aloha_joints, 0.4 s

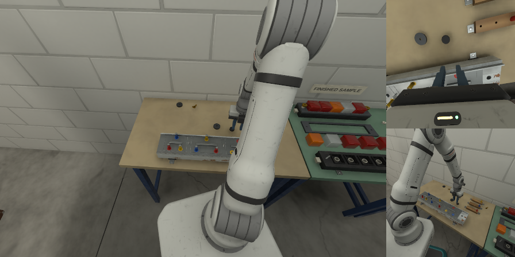R joints 30 26 123 0 31 -4, 432 -217 112, -1 1 -100, -44 -90 0, 26. Torso joints 572. Base. Head -15 52. Camera -3 130 747, 60 -17 -78, -27 -96 0
[0.529, 0.456, 2.148, 0.001, 0.546, -0.069, 0.23, 0.572, 0.000, 0.000, 0.000, -0.269, 0.901]

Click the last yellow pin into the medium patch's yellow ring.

[0.628, 0.626, 1.854, 0.005, 0.667, -0.095, 0.23, 0.572, 0.000, 0.000, -0.001, -0.268, 0.901]
